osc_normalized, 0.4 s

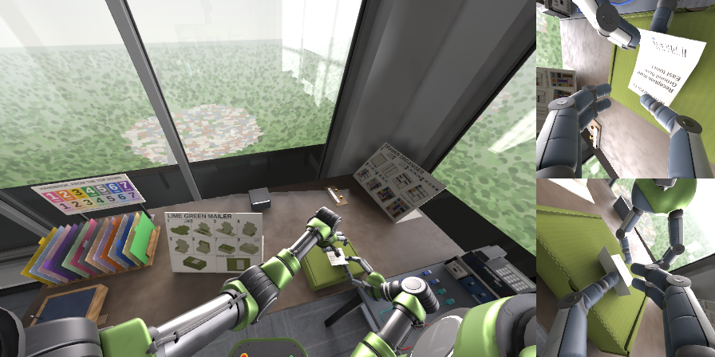R 407 -343 125, 82 47 -33, 53 -37 76, 17, tips 0 -19 145, 12 15 146, -12 15 146. L 487 -324 124, 11 -65 -75, -26 71 -66, 40, tips 0 29 146, 12 -28 147, -12 -28 146. Base. Camera 116 -4 896, 73 -1 -69, -2 -100 0

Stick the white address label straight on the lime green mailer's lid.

[0.000, 0.000, 0.000, 0.000, 0.000, 0.000, 0.75, 0.000, 0.000, 0.000, 0.000, 0.000, 0.000, 0.000, 0.000, 0.000, -0.043, 0.041, 0.002, -0.012, 0.002, 0.014, 0.37, 0.000, 0.000, 0.000, 0.000, 0.000, 0.000, 0.000, 0.000, 0.000, 0.000, 0.000, 0.000]
